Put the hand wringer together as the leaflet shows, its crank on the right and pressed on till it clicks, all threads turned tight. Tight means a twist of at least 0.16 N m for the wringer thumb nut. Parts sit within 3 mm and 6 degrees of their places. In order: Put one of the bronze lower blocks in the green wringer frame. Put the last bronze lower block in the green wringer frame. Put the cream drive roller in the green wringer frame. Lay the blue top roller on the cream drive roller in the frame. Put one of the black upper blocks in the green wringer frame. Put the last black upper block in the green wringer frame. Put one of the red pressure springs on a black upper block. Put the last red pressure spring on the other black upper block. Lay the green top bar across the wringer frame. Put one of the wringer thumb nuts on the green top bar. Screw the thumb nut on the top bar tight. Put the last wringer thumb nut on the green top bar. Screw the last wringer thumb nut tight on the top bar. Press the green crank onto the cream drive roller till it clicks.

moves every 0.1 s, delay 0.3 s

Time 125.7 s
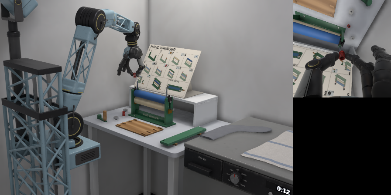C515 R481621839506598516413497550015t500479675i530595676m500518678r470598675e434534722

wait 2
R501505499499501503500
R502512499497501505500
R503522500497500504500
R501527500
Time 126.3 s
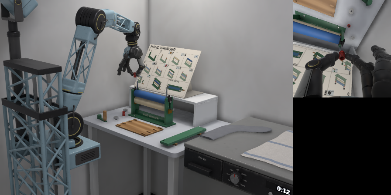C515 R481621839506598516413497550015t500479675i530595676m500518678r470598675e434534722

R500527500
R500523500
R500517500
R499512499
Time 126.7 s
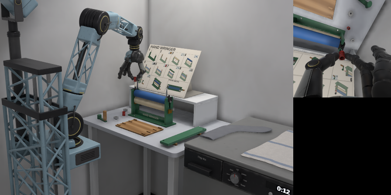C515 R482629839502599513414495551015t500479675i530595676m500518678r470598675e438536725

R500508499
R500505499t500506498m500491497
R500503499t500502499m500497499
Rt500499500m500501500
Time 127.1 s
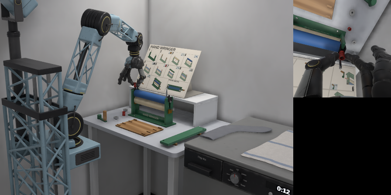C515 R481637839502599513414495550015t500479675i530595676m500518678r470598675e440537726

R500500500
Rt500499500m500501500
Rt500499500
Rt500497500m500503500
